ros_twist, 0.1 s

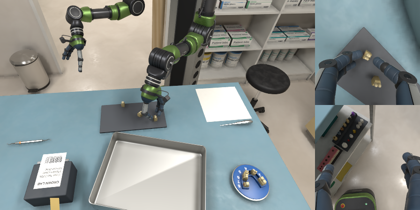R 582 -231 40, 49 0 -87, -2 -100 -1, 126, tips 0 -75 146, 12 74 147, -12 74 147. L 531 319 44, 3 18 -98, 100 0 3, 25, tips 0 19 145, 12 -18 147, -12 -29 147. Base. Camera 923 680 703, -50 -44 -75, -69 73 3

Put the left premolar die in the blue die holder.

right_twist: {linear: {x: 0.000, y: 0.000, z: 0.000}, angular: {x: 0.00, y: 0.00, z: 0.00}}
right_gripper: {position: 0.126}
right_thumb: {thumb_x: 0.000, thumb_y: 0.000, thumb_z: 0.000}
right_index: {index_x: 0.000, index_y: 0.000, index_z: 0.000}
right_middle: {middle_x: 0.000, middle_y: 0.000, middle_z: 0.000}
left_twist: {linear: {x: 0.000, y: 0.000, z: -0.027}, angular: {x: 0.00, y: 0.00, z: 0.00}}
left_gripper: {position: 0.026}
left_thumb: {thumb_x: 0.000, thumb_y: 0.000, thumb_z: 0.000}
left_index: {index_x: 0.000, index_y: 0.000, index_z: 0.000}
left_middle: {middle_x: 0.000, middle_y: 0.000, middle_z: 0.000}
cmd_vel: {linear: {x: 0.000, y: 0.000}, angular: {z: 0.00}}
